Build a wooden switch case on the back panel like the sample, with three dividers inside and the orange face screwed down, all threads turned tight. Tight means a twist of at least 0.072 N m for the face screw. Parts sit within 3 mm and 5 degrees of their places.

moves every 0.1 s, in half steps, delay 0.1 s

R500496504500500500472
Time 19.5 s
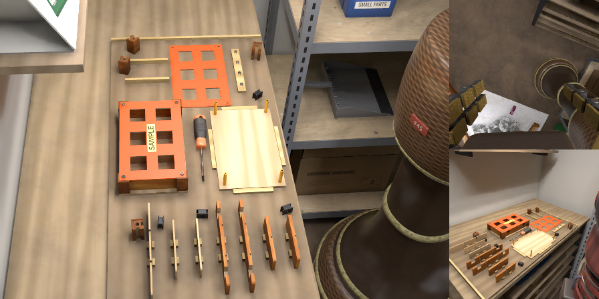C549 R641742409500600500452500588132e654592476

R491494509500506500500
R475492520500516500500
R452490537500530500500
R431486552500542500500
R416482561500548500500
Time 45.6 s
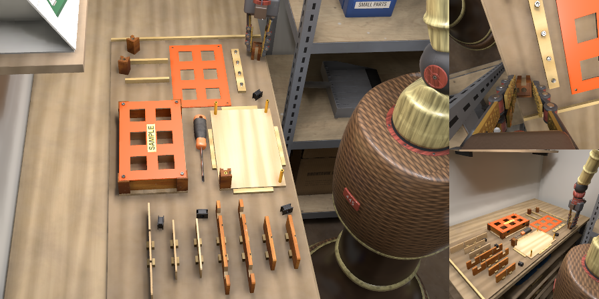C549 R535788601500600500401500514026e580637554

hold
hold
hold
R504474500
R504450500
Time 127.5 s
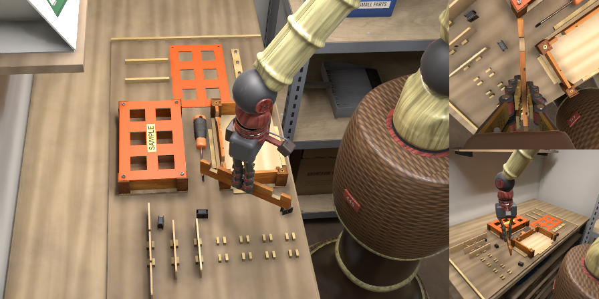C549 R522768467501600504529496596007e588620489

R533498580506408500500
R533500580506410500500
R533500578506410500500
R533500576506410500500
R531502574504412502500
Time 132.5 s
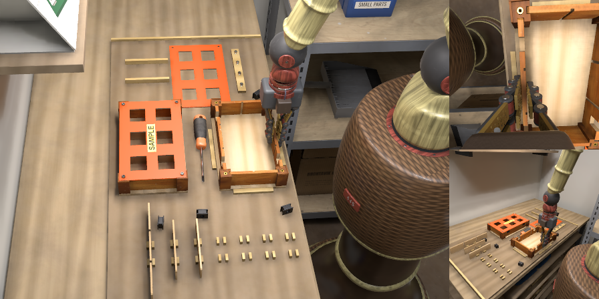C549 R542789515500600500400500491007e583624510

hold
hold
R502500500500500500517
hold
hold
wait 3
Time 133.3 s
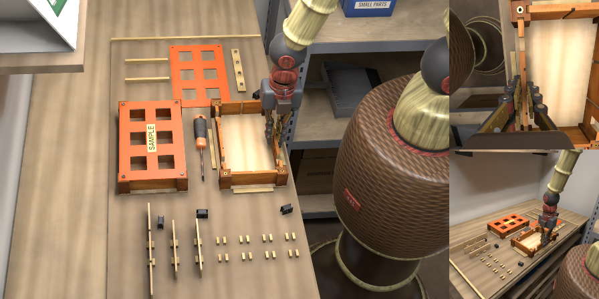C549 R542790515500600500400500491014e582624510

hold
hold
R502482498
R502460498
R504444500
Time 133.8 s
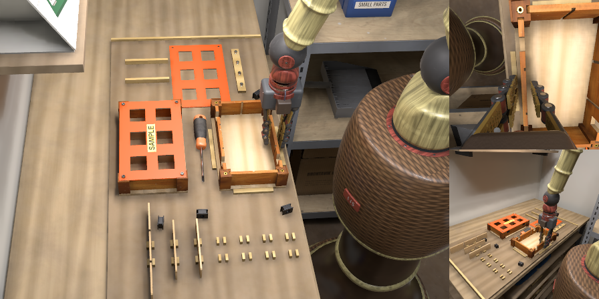C549 R541786515500600500400500491025e586622509

R504444500
R502458500
R502480500
hold
hold
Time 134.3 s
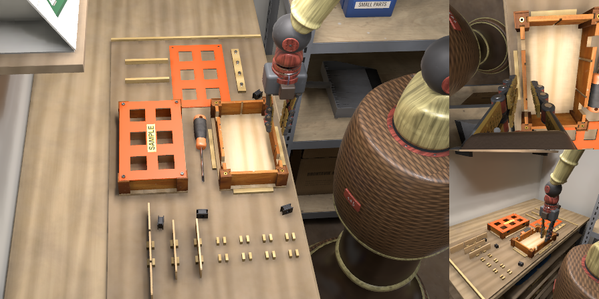C549 R542777515500600500400500491025e593617508

hold
R487490483500500500496
R470484462
R452478441
R441474426
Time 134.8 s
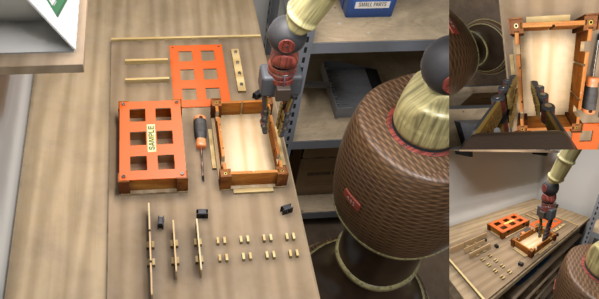C549 R537776509500600500400500491025e591618505

R431470417
R427470415
R427474415
R427480413
R426488411
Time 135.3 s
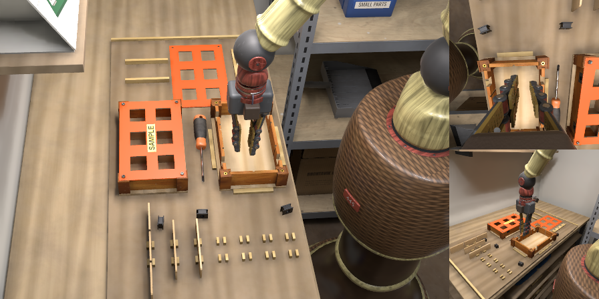C549 R517769487501600501400501491021e583620496

R424492411
R426498411
R425504413
R425510413
R427516413
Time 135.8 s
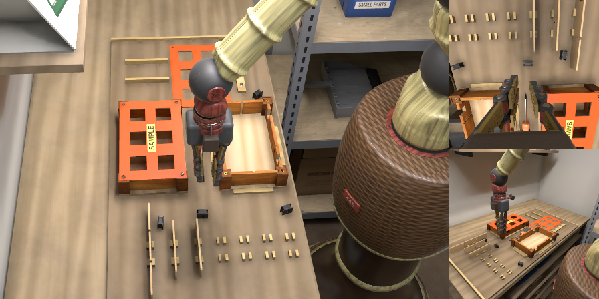C549 R494769460501600501400501490021e567629484

R427522413
R427528417
R431528421
R438528428
R455528449
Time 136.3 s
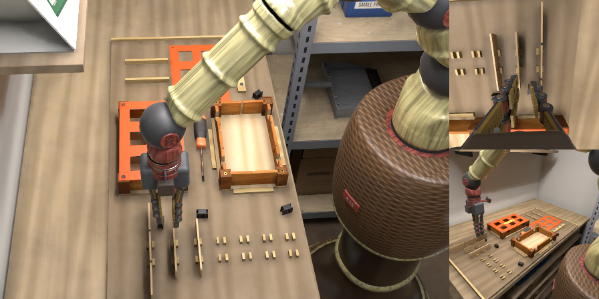C549 R475777437501600501400501490021e552645471

R476526472
R491514491
R498502500
hold
hold
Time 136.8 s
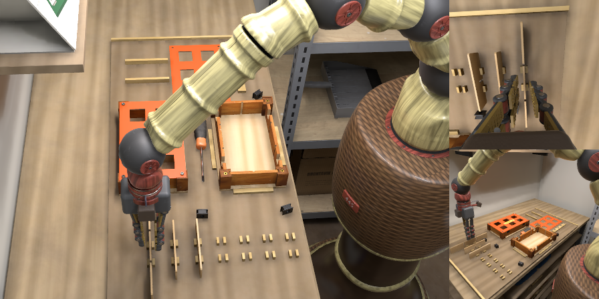C549 R471781433501600500400501490021e549649469

R500498502
hold
hold
R502496504
hold
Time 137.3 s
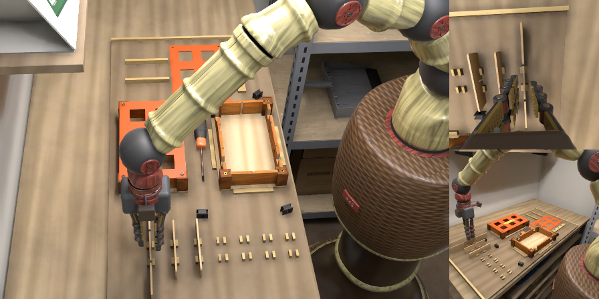C549 R471781433500600500400500490021e549649469

hold
hold
R502510502
R502524502
R502530502
R500526502
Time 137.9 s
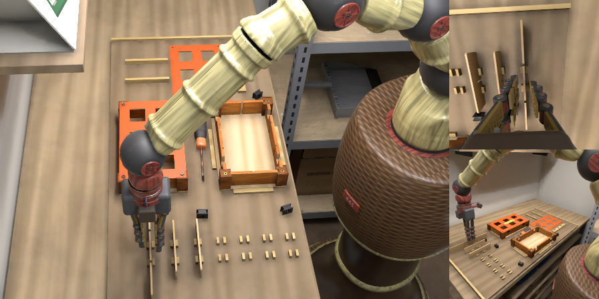C549 R471785434501600500400501490021e547652468

R502524502
R502520502
R502512502
hold
hold
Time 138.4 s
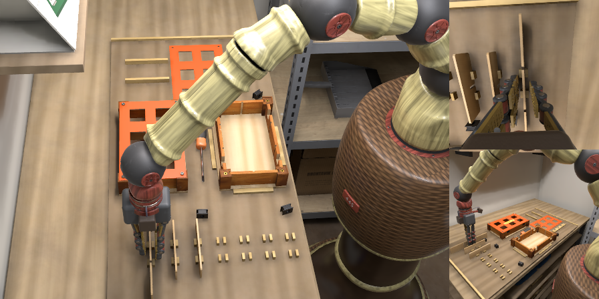C549 R471791434501600500400501490021e546655468

R502496500500500502480
hold
hold
R502496502
hold
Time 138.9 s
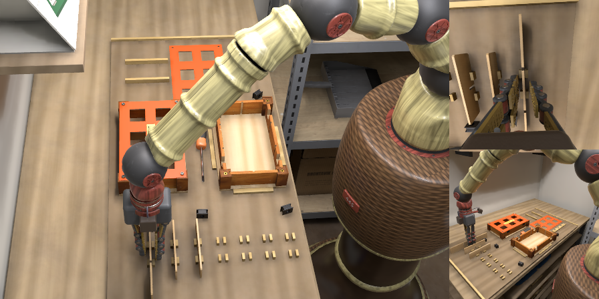C549 R471791434500600500400500490019e546654467

hold
hold
hold
hold
hold
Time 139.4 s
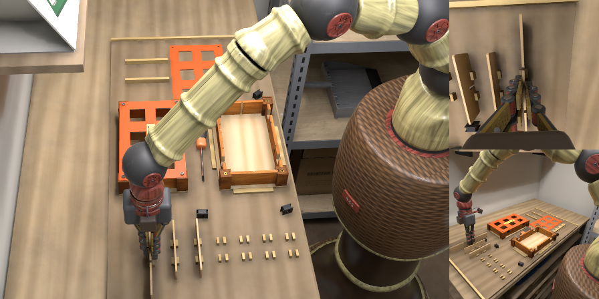C549 R471791434500600500400500490003e546654468

hold
hold
R502496502
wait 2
R502470502
R502444502
R502426502
R508426506
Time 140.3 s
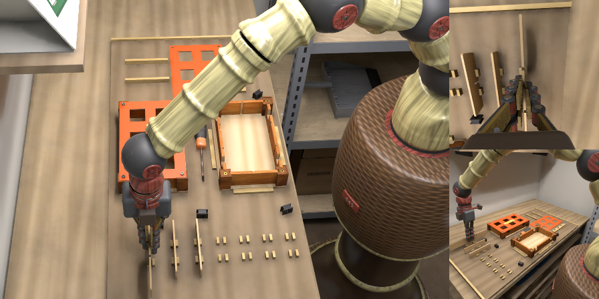C549 R471781434499600500400499490003e549649469

R517432523
R531444546500500500500
R549462573500500502500
R564476594500500504500
R570484603500500504500
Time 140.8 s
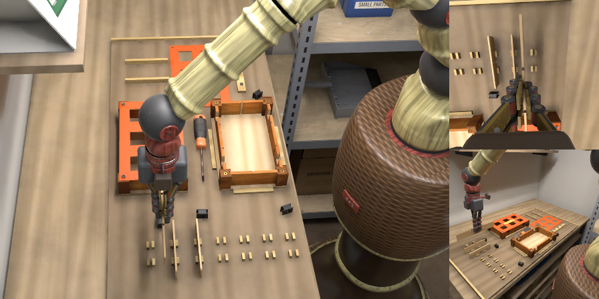C549 R481769448497600499401497490003e562634479

R570486603500500504500
R568490601502500504500
R570494599502500504500
R570498601502502504500
R570500601
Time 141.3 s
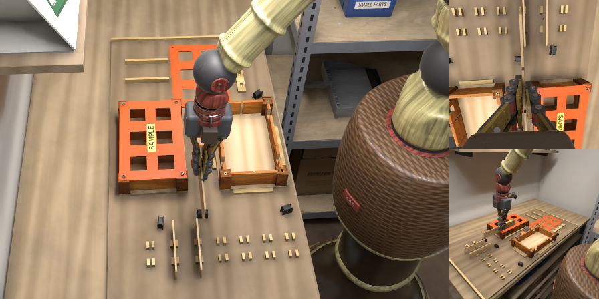C549 R500767476492600498401491491003e578623493

R570502601502500502500
R570504601502500504500
R570508601502500504500
R568512599502500504500
R559514584502500504500
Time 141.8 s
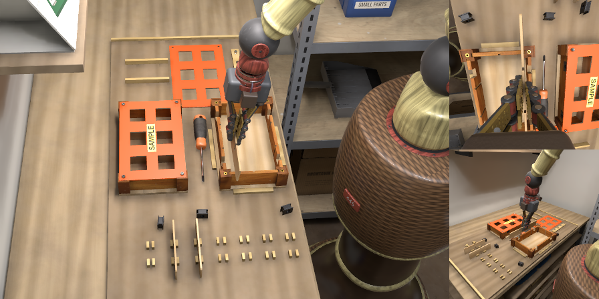C549 R519770503487599498401487491003e592618504

R548516567502500502500
R529526542
R513530519
R504520506
hold
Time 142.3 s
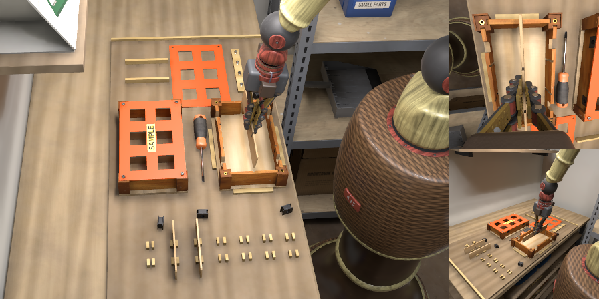C549 R526776513487599499401487491003e591619508

hold
R504496500
hold
hold
R500498498
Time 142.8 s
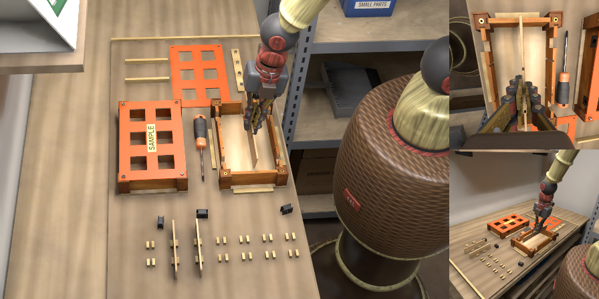C549 R526776513486599499401486491003e591619508

hold
R502498498
hold
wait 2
R502502500
R502508500
